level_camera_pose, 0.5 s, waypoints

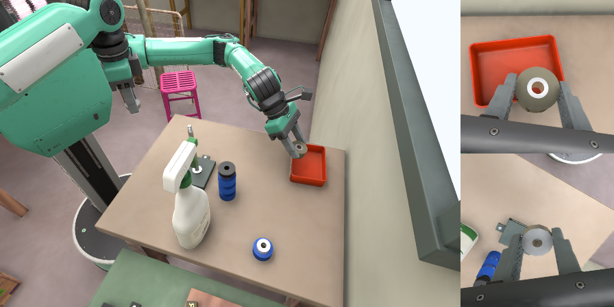R -239 364 479, 0 100 0, -34 0 94, 34. L 194 516 468, 53 78 -33, -52 -1 -85, 47. Base. Camera 614, 0 76 66, 100 0 0
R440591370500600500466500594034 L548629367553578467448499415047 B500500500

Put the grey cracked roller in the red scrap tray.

R440591370500600500466500594000 L558634368558579479466500406037
